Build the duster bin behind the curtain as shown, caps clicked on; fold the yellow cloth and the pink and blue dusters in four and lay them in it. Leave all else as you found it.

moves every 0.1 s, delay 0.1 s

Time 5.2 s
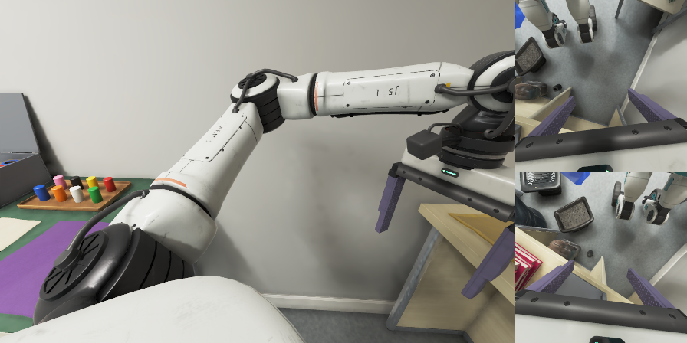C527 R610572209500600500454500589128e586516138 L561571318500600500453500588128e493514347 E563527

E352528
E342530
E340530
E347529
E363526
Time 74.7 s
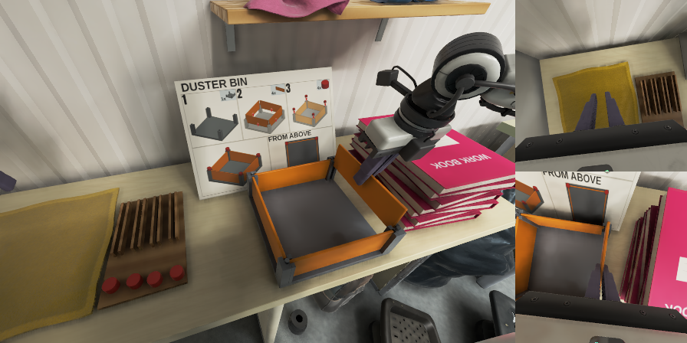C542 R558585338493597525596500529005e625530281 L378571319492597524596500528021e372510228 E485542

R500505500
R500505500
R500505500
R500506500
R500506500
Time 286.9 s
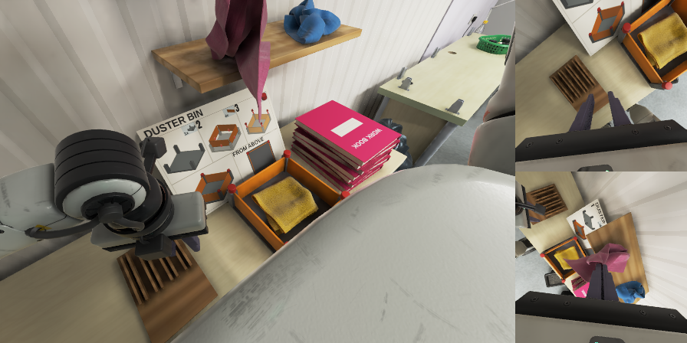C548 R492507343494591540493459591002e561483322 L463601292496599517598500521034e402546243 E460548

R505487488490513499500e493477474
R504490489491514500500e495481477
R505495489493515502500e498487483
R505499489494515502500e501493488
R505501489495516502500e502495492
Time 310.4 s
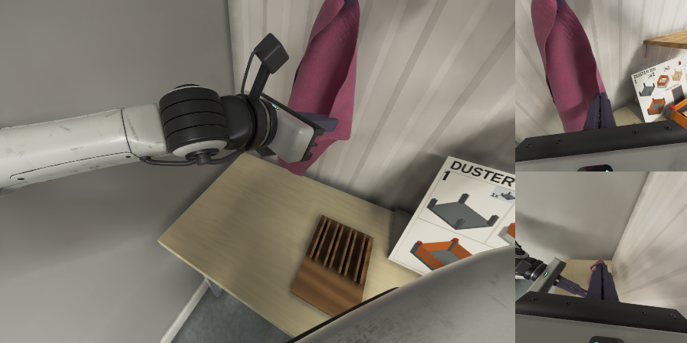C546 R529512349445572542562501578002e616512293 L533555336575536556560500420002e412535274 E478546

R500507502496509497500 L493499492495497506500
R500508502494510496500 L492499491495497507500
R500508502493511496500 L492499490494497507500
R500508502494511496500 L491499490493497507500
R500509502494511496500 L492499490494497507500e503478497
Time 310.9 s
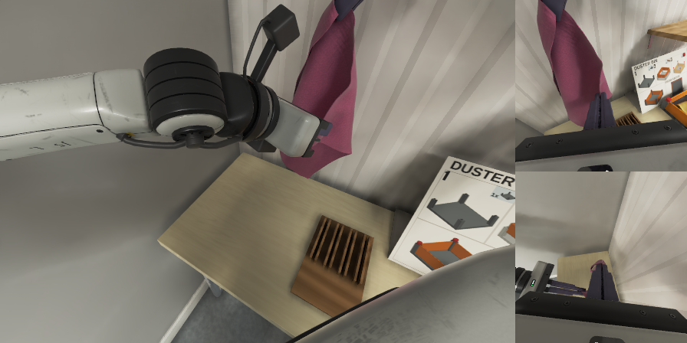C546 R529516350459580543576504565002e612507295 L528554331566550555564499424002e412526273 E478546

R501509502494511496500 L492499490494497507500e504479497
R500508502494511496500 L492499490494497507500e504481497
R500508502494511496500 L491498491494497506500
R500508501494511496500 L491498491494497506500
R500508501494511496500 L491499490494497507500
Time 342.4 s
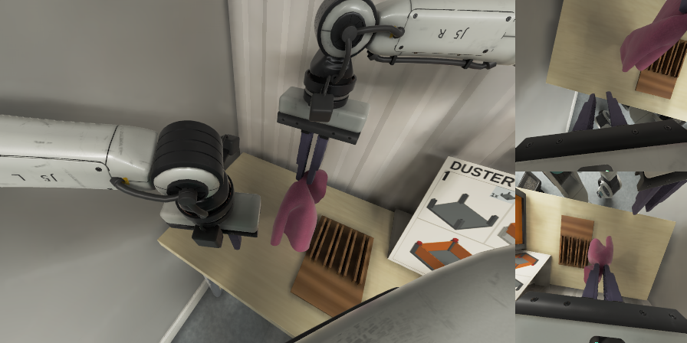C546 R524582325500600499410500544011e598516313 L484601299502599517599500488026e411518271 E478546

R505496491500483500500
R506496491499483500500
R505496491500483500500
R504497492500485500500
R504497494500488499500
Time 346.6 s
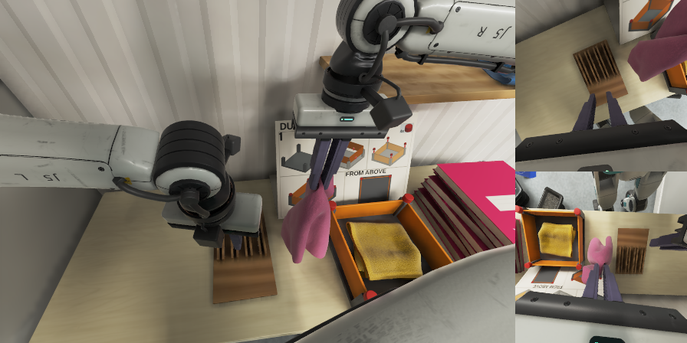C546 R528578318500600500400500499010e602518310 L484601299502599516599500488026e411518271 E478546

B500500442
B500500449
B500500457
B500500466
L499500500 B500500476
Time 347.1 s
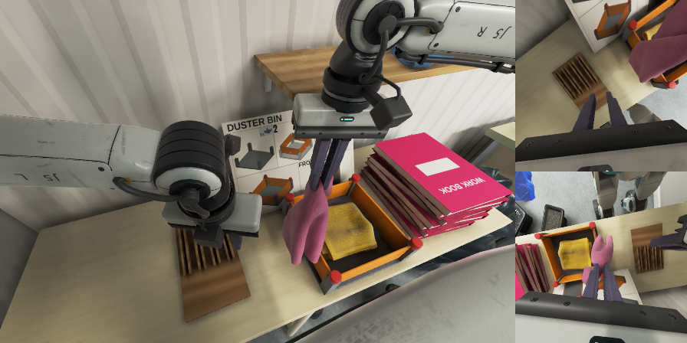C546 R528578318500600500400500499010e602518310 L484601299502599516599500488026e411518271 E478546

R499500500 B500500486
L499500500
hold
hold
hold
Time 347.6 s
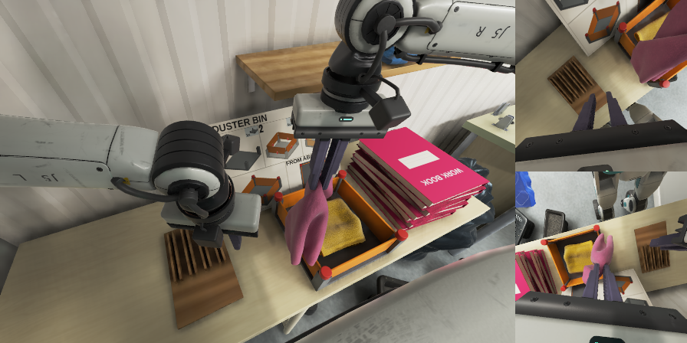C546 R528578318500600500400500499010e602518310 L484601299502599517599500488026e411518271 E478546

hold
hold
E485500
E460500
E437500
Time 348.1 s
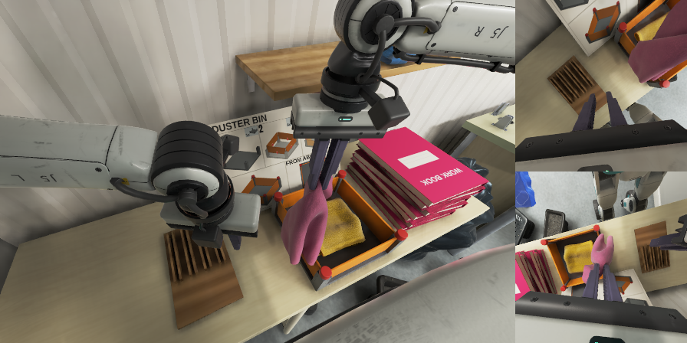C546 R527578318500600500400500498010e601518311 L483601299502599517599500489026e411518270 E477546

E431500
E448500
hold
hold
hold
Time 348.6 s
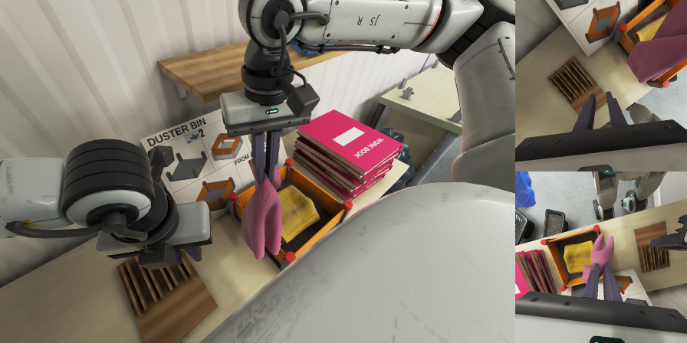C546 R501578323500600500405500470010e574518337 L465601292497599516598500518026e403518243 E461546

hold
hold
hold
hold
hold
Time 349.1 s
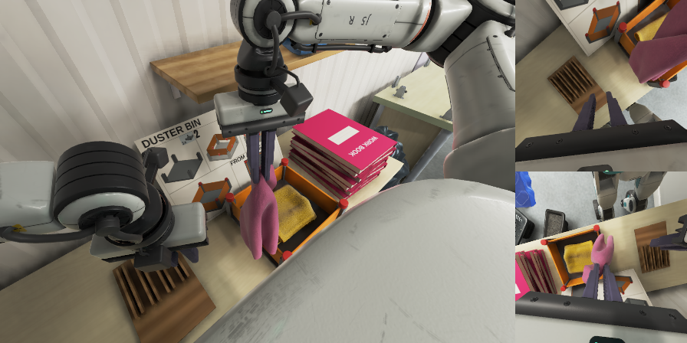C546 R500578323500600500405500469010e573518338 L464601291497599516598500519026e403518242 E460546

hold
hold
R497502498499498502500
R494503496498496504500
R491505494498495505500
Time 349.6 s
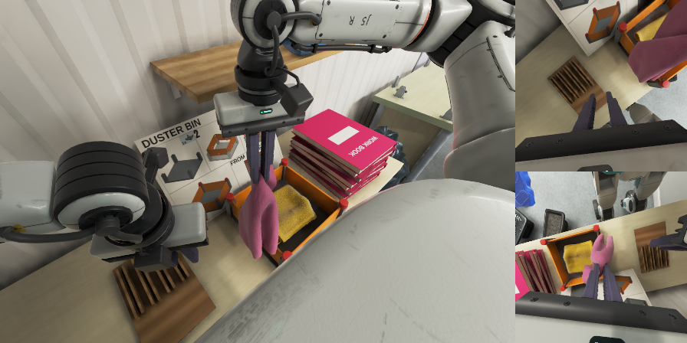C546 R499579322499600499405499468010e573518338 L464601291497599516598500519026e403518242 E460546

R488507492497493507500
R485510489495490509500
R483511488494489511500
R482512487494489512500
R483513487494489512500
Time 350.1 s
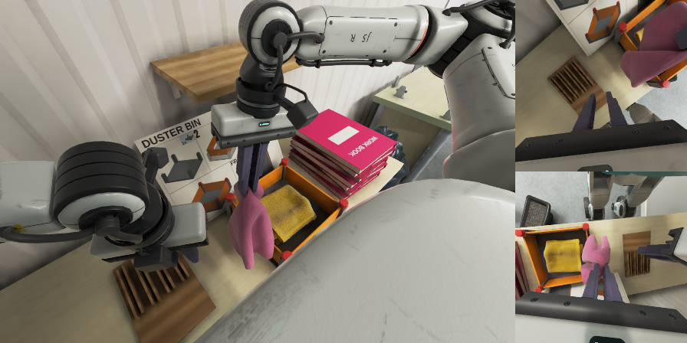C546 R492583317485598491413483454010e575523338 L464601291497599516598500519026e403518242 E460546

R488519490495491510500
R493525494495493508500
R496527497495495507500
R498528499496497506500
R499528500497497505500
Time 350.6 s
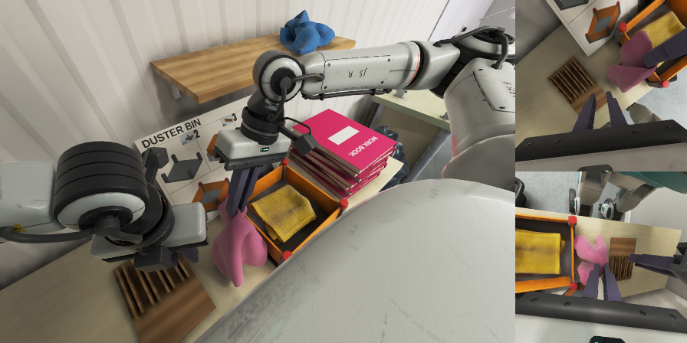C546 R486595313471593477426463444010e580531337 L464601291497599516598500519026e403518242 E460546

R501527501497497505500e507509496
R507523506497497504500e511507494
R514517512498498503500e517506490
R519513516e518504489
R520511517500499500500
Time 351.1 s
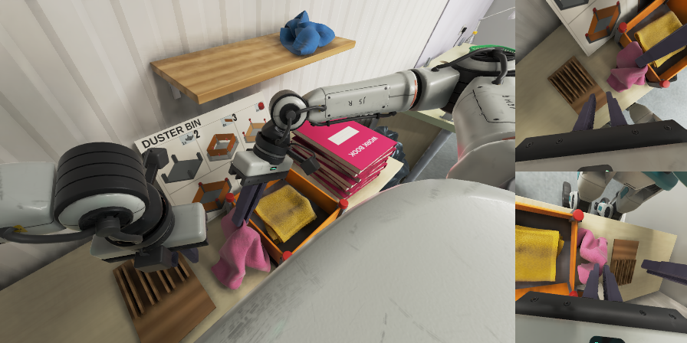C546 R489608315465589470432454443010e587536334 L464601291497599516598500519026e403518242 E460546

R520510517
R520512517
R520514517501500499500
R520514516501500498500
R520515516501500498500
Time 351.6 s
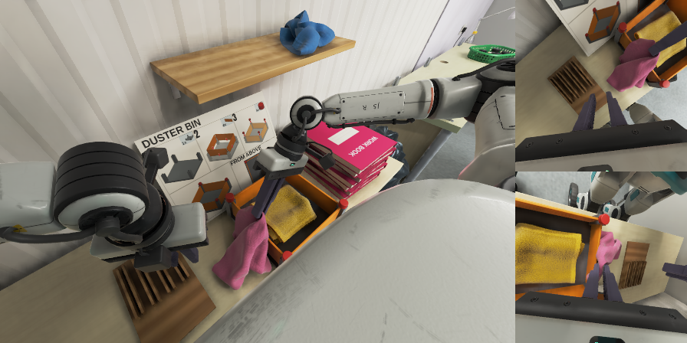C546 R500614325465589470433454442010e595538329 L464601291497599516598500519026e403518242 E460546

R519515517502500498500
R519514517503500497500
R520513517503500497500
R518512516503500497500
R515510513502500497500
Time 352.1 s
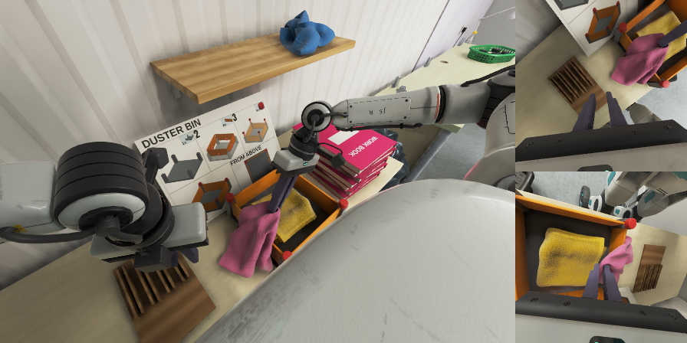C546 R511622334469591473431459440010e598539326 L464601291497599516598500519026e403518242 E460546

R511507509502500498500
R507505506501500499500
R504502504
hold
R500500500
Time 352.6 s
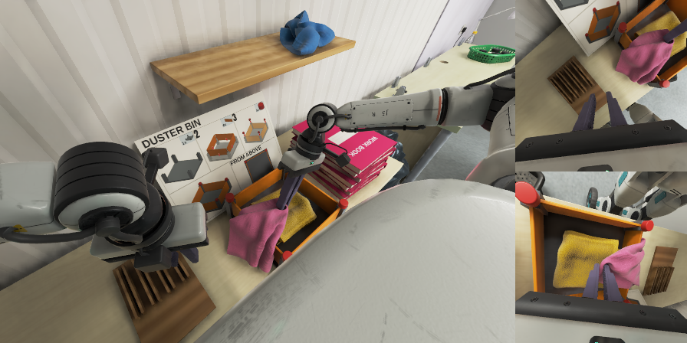C546 R516626339471593475430462439010e599539325 L464601291497599516598500519026e403518242 E460546

hold
hold
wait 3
R502501502501500499500
R506502505
R510503508502501498500
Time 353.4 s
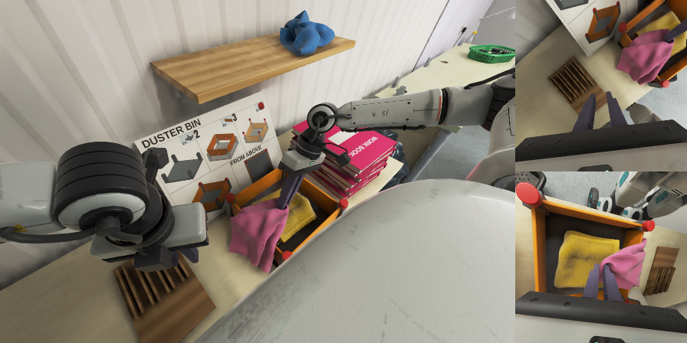C546 R517626339472593476430463439010e599539325 L464601291497599516598500519026e403518242 E460546

R513504511502501497500
R515505514503501496500
R518507516504501495500
R520507517505501495500
R520507517505500494500
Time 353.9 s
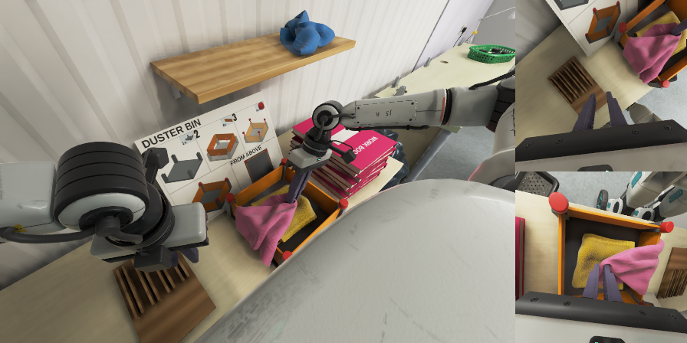C546 R525629346478596481427471439010e601539324 L464601291497599516598500519026e403518242 E460546

R517506515504500494500
R514505512504500495500
R511503509504500496500
R508502506
R504501503501500499500
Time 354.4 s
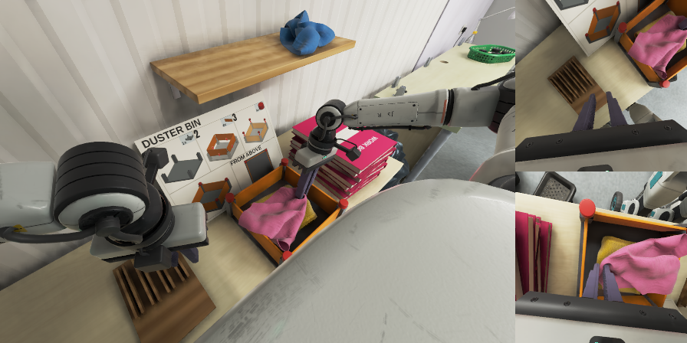C546 R533631353486598489425482437010e601539323 L464601291497599516598500519026e403518242 E460546

hold
R500500500
hold
hold
R499495499500501499500
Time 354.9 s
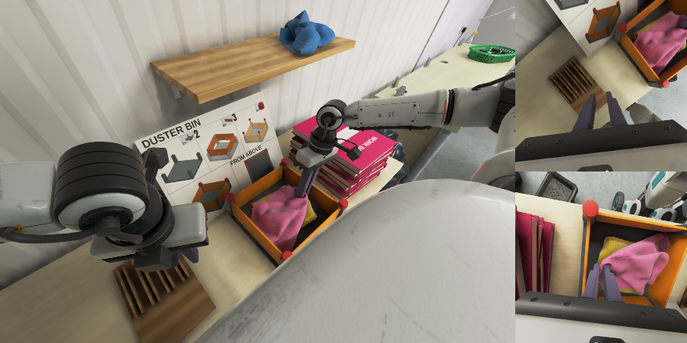C546 R533632353487599489424483437010e601539323 L464601291497599516598500519026e403518242 E460546

R497489498
R496482497501501499500
R495476496502501498500
R493470495502502497500
R492465494501503497500
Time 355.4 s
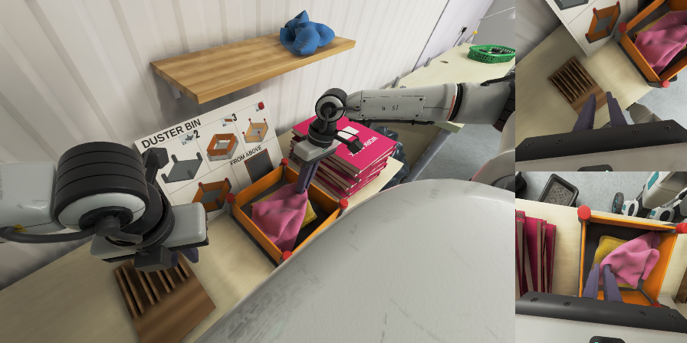C546 R531623352489599492423487438010e602538322 L464601291497599516598500519026e403518242 E460546

R491463493501503497500
R490463492502504497500
R489464491502506497500
R489465490501508497500
R489465490500510498500
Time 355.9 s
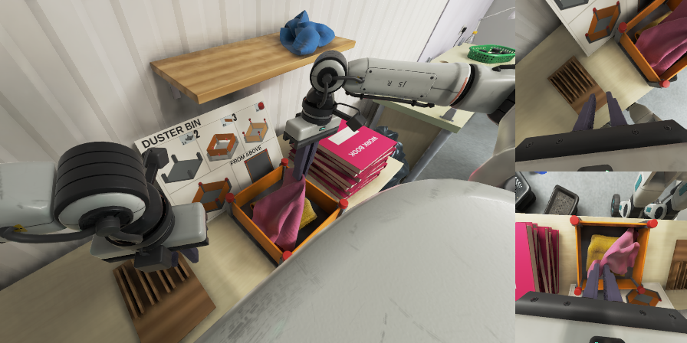C546 R526602348494600496417493445010e601536324 L464601291497599516598500519026e403518242 E460546

R488465489500511498500e489490509 Le500501500
R488465489501510498500
R487465489501510497500
R487466488500511497500
R487466489500511498500
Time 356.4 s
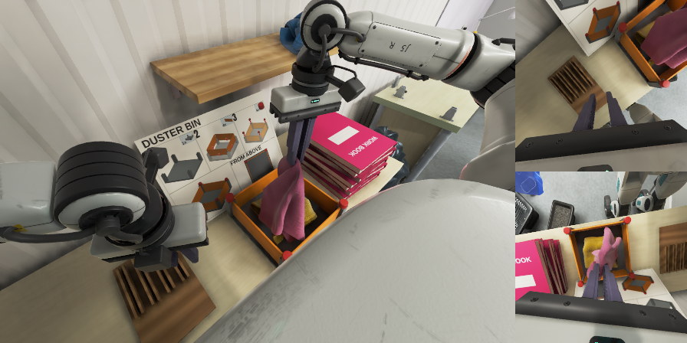C546 R519583342498600499407498462010e594532329 L464601291497599516598500519026e403518242 E460546

R486466488501512499500
R484468486501514499500
R483470484500516499500
R482471483499517500500e479480507
R481472483499517500500e479478505
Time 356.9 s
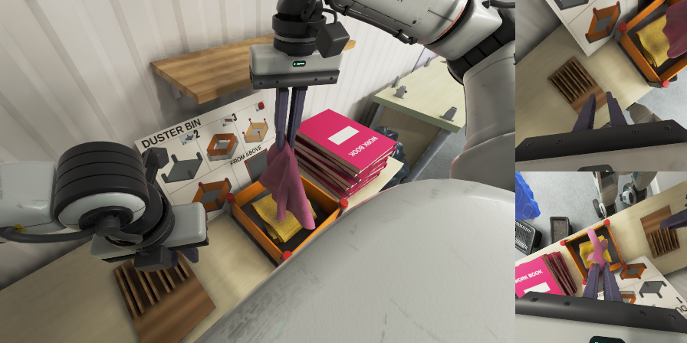C546 R511565334500600500401501488011e583524335 L464601291497599516598500519026e403518242 E460546

R482473483500517500500
R484476485500515500500
R487480488500512500500
R490485491499509500500
R493490494499506501500e494489498
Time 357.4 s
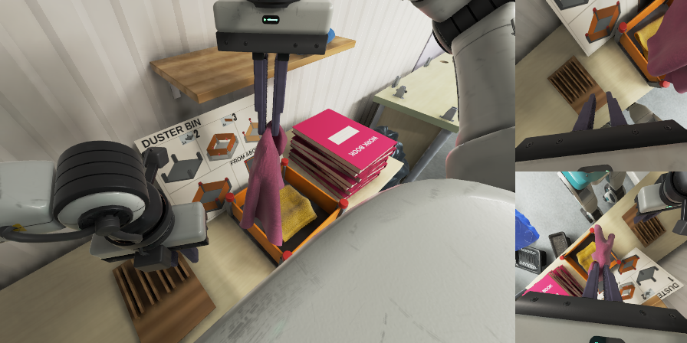C546 R503552326501600500401501515011e572513337 L464601291497599516598500519026e403518242 E460546

R496495497500503501500e499491497
hold
hold
hold
hold
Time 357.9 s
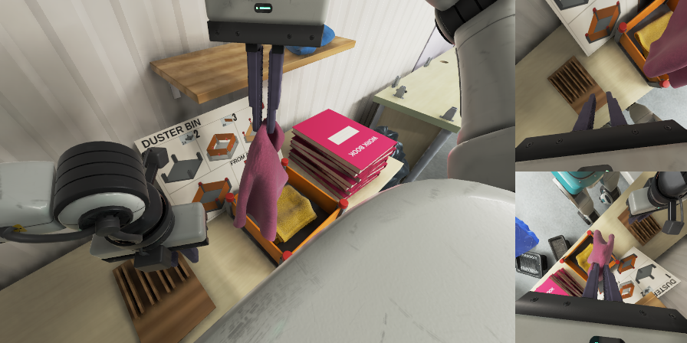C546 R501550325500600500402500519011e570510336 L464601291497599516598500519026e403518242 E460546

hold
hold
hold
hold
hold
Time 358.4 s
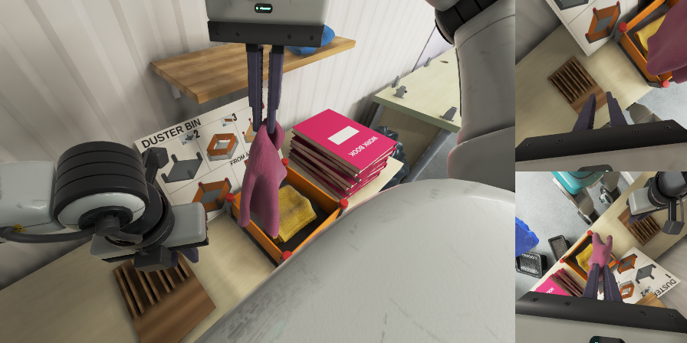C546 R501550325500600500402500519011e570510336 L464601291497599516598500519026e403518242 E460546

hold
hold
hold
hold
hold
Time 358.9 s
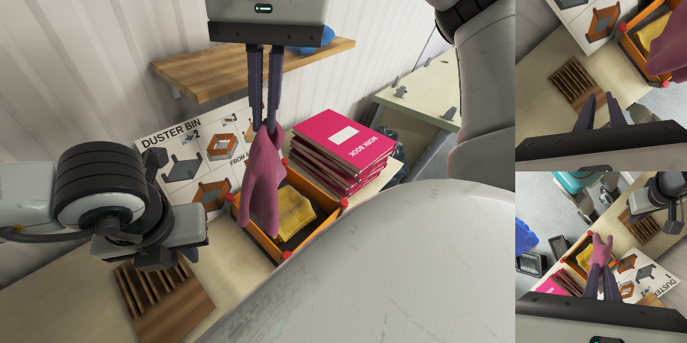C546 R501550325500600500402500519011e570510336 L464601291497599516598500519026e403518242 E460546

hold
hold
hold
hold
hold
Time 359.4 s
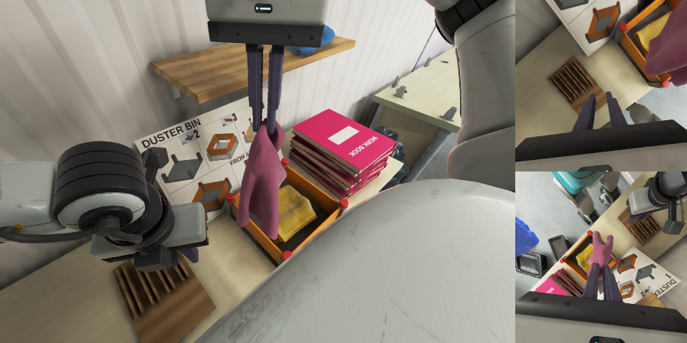C546 R501550325500600500402500519011e570510336 L464601291497599516598500519026e403518242 E460546

hold
hold
hold
hold
hold
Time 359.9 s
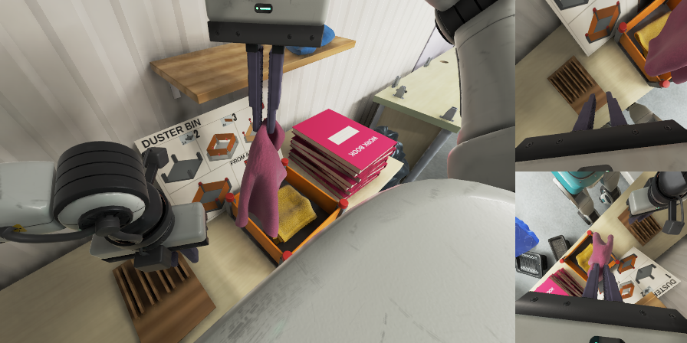C546 R501550325500600500402500519011e570510336 L464601291497599516598500519026e403518242 E460546

hold
hold
B500500501
B500500507
B500500516
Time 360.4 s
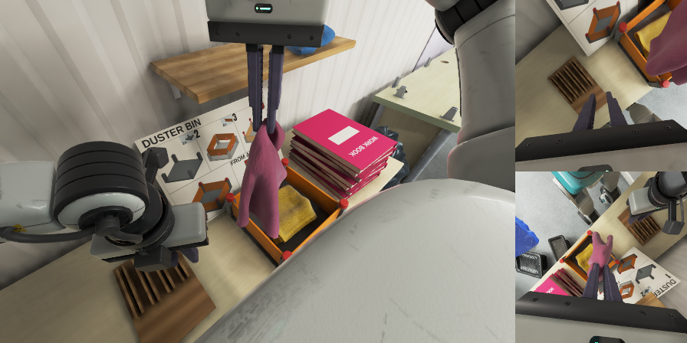C546 R501550325500600500402500519011e571510336 L464601291497599516598500519026e403518242 E460546

B500500526
B500500536
R499500500 L499500500 B500500546
B500500554
L499500499 B500500560
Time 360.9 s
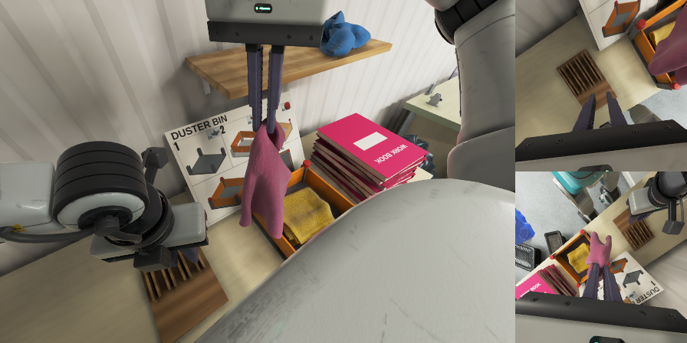C546 R501550325500600500402500519011e573510335 L464601291497599516598500519026e404518244 E460546

B500500566
B500500572
B500500576
R499500500 B500500578
B500500580
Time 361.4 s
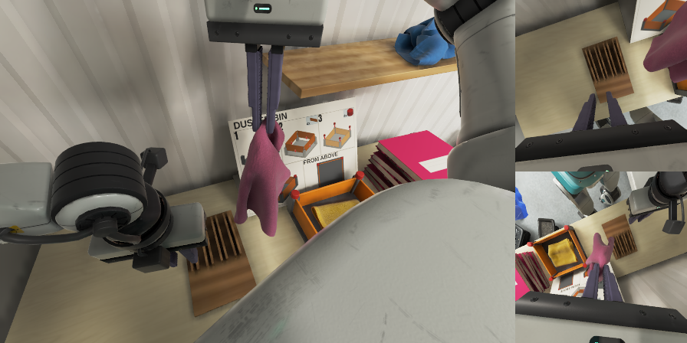C546 R501550325500600500402500519010e574510334 L464601291497599516598500519026e404518245 E460546

B500500580
B500500578
B500500575
B500500571
B500500566
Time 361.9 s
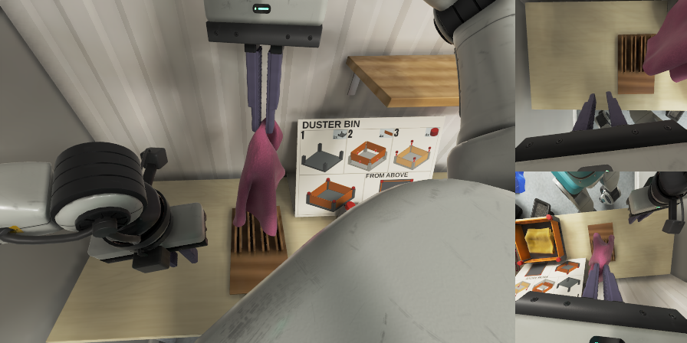C546 R501550325500600500402500519010e573510334 L464601291497599517598500519026e404518245 E460546

B500500559
B500500552
B500500544
R501499500 B500500535
B500500525
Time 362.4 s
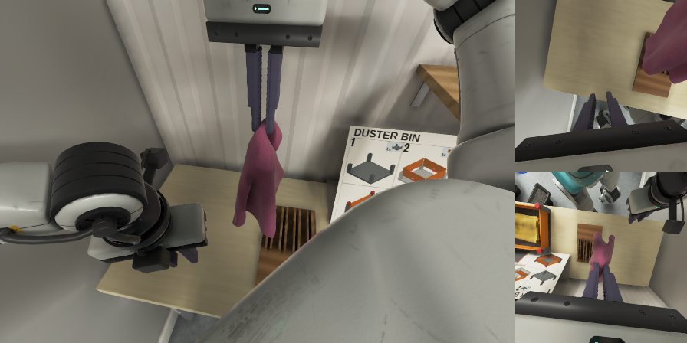C546 R501550325500600500402500519010e572510335 L464601291497599517598500519026e403518243 E460546

R501500500 L501500501 B500500515
B500500506
R501500500
R501500500
hold
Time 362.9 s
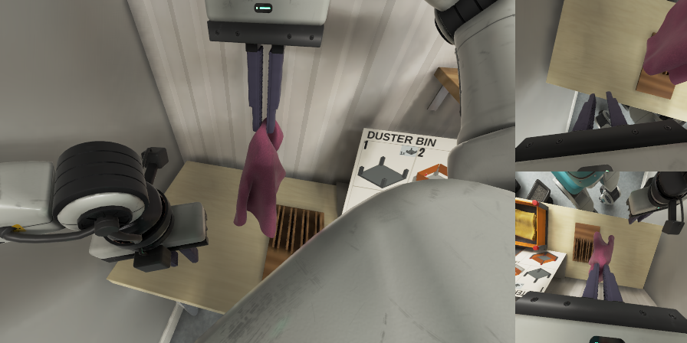C546 R501550325500600500402500519010e570510336 L464601291497599516598500519026e403518242 E460546

hold
hold
E503500
E521500
E546500
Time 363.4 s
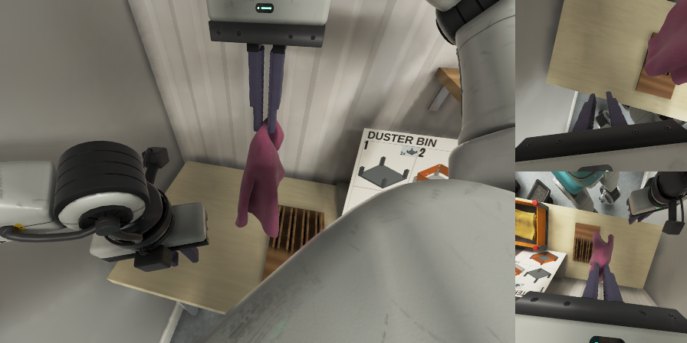C546 R502550325500600500402500520010e571510335 L464601292497599516598500519026e403518243 E460546

E566500
E567500
E547500
hold
hold
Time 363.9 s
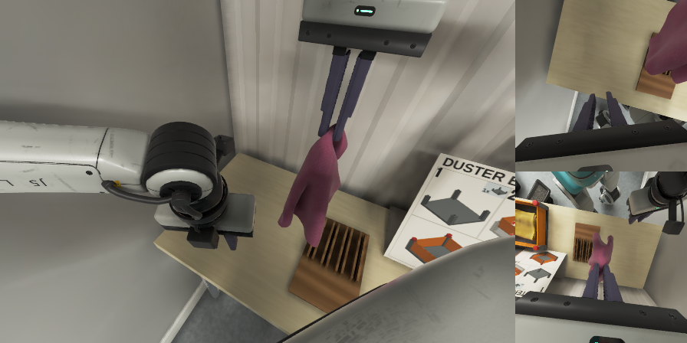C546 R529550320500600500412500547010e598510310 L483601299502599517599500490026e411518270 E477546

hold
hold
hold
hold
hold
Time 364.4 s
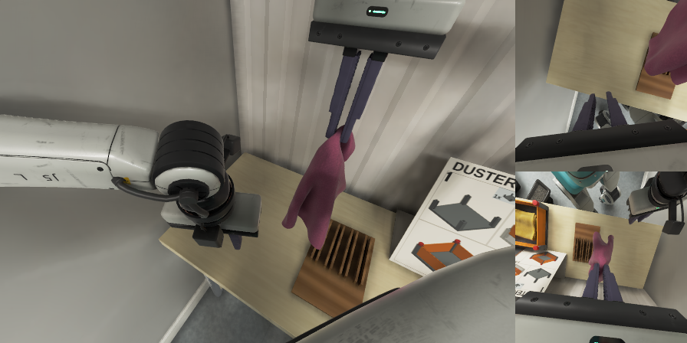C546 R530550319500600500413500549010e599510309 L484601299502599517599500488026e411518271 E478546

hold
hold
R500499501500502500500 L500500500500500500510
R500498502500505500500
R500498503500508500500
R500497503500511500500
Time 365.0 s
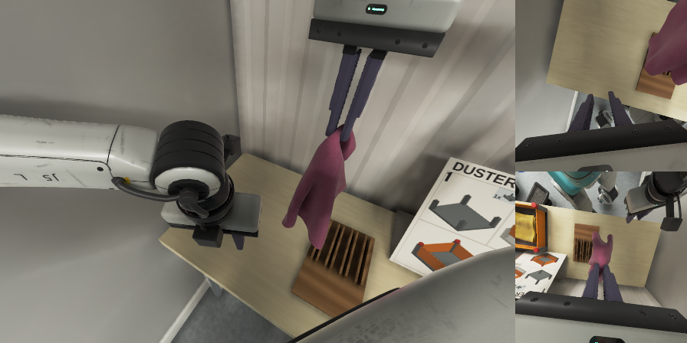C546 R530550320500600500415500553010e599510309 L484601299502599517599500488036e411518271 E478546

R501496504500514500500
R501495505500516500500
R500495506500517500500
R500496506500517500500
R500496506501516500500
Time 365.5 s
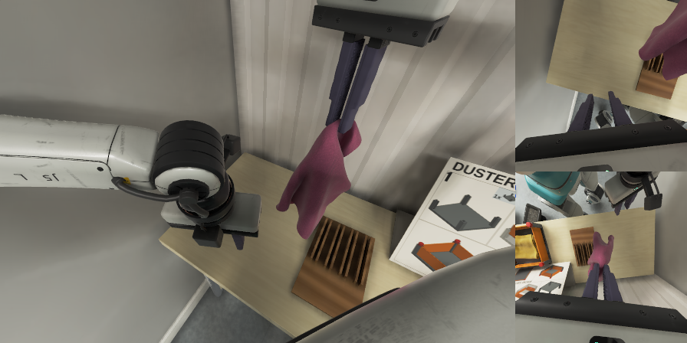C546 R530548323500600499434500575010e599509308 L484601299502599517599500488036e411518271 E478546

R500495506501516500500e500490495
R500495506500517500500e500487493
R500495506500517500500e500490495
R501495506500517500500
R501495506500517500500
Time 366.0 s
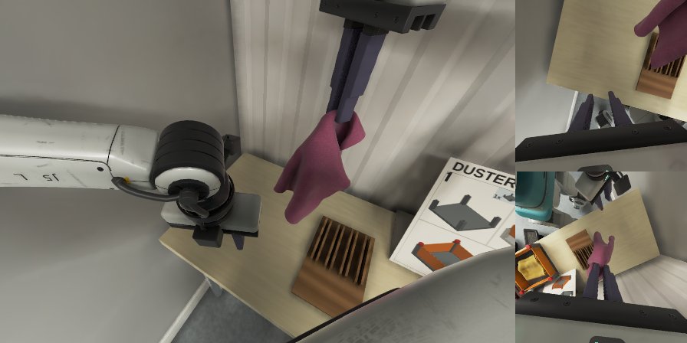C546 R531545326500600500461500592011e598504306 L484601299502599517599500488036e411519271 E478546

R500496506500517500500
R500496505501516500500
R500495506501516500500
R501495506500517500500
R501496506500517500500 L501498501502501500500
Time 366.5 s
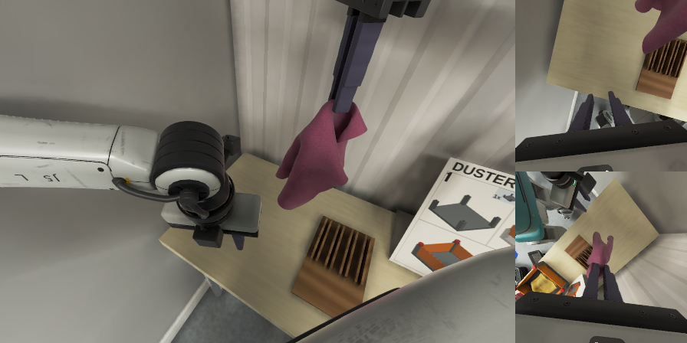C546 R531543329500600500492500600011e597503306 L484601299502599517599500488036e411519272 E478546

R500496506500517500500 L503496503504501499500
R500495505500517500500e497494498 L505494505506502498500
R501495506500517500500e498493497 L506492506507503498500
R501495506500516500500 L508489507509504498500
R501496506500516500500 L510487509511505498500
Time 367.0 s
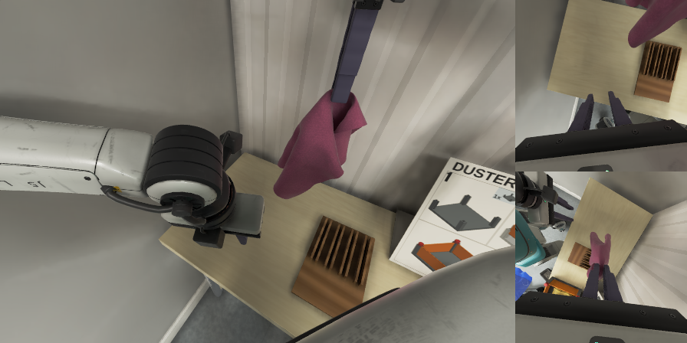C546 R531540332500600500524500597011e596500306 L487598302505596526599499484036e411517271 E478546

R501496506500517500500 L510487510512505498500
R501496507501517500500e497492496 L510487509513505497500
R501496507501516500500e497488493 L510486509512504497500
R500496506500516500500e497490495 L510486509512504497500
R501496507500517500500 L511486509512505497500
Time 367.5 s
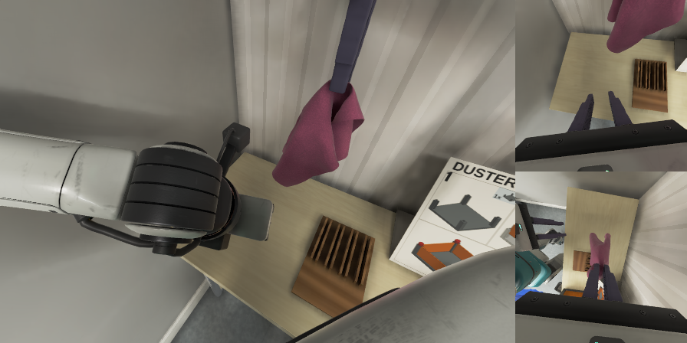C546 R532538336500600500553500585010e595496304 L492590307513588547597499475036e411513270 E478546

R501496507500517500500 L512486509512506496500
R501496507500517500500 L513486509511506496500
R501496507500517500500 L514487509511506495500
R501496507500516500500 L515486509511506495500
R501496507501516500500 L515486508511506495500
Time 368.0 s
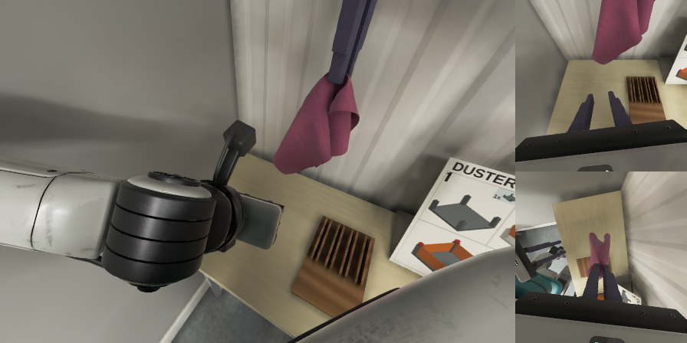C546 R532536340500600500578500563010e593494304 L499583312525574562593499464036e410513269 E478546

R501496506501517500500 L516486508511506495500e497502500
R501496506500517500500 L515486508510506495500e498504500
R501496507500517500500 L515485508510507495500e496507500
R501496507500517500500 L515485508511507495500
R501496507500516500500 L513488507510505496500
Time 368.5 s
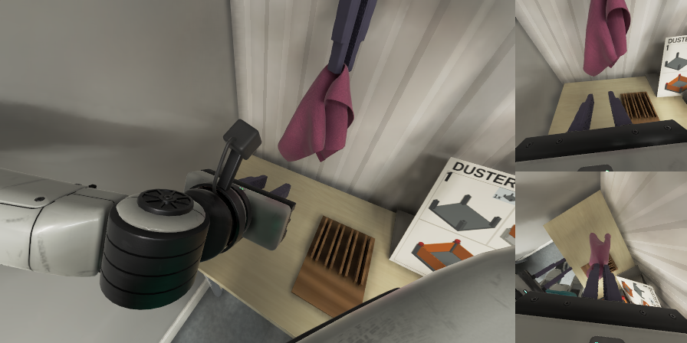C546 R533533343500600500594500535010e591492303 L507575316539558572588499453036e409516269 E478546

R501496506500516500500 L511490506507504496500
R500497505500514500500e496494498 L508492505505503497500
R500497505500512500500e496494497 L505494503504502498500
R500498504500509500500 L503497501503502499500
R501499503500506500500
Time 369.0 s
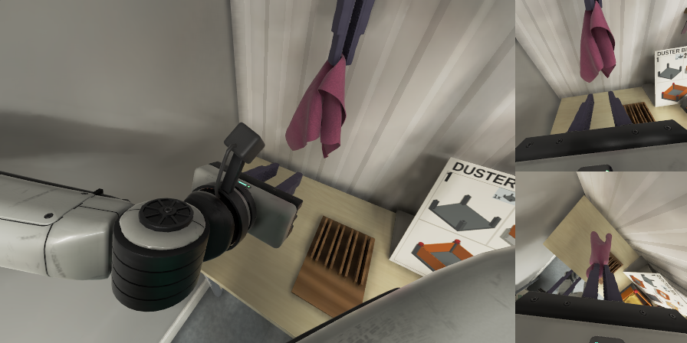C546 R533532347500600500600500509010e589490303 L512570319547547575585500447036e408520270 E478546

L500501500500500500500
hold
hold
hold
hold
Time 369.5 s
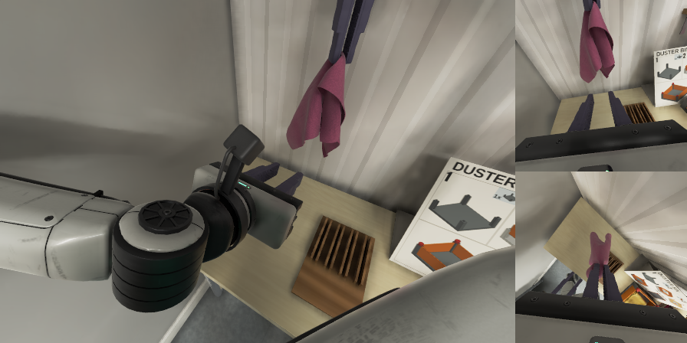C546 R533531347500600500600500505010e588489303 L512570319547547575585500447036e408521270 E478546

hold
hold
hold
hold
hold
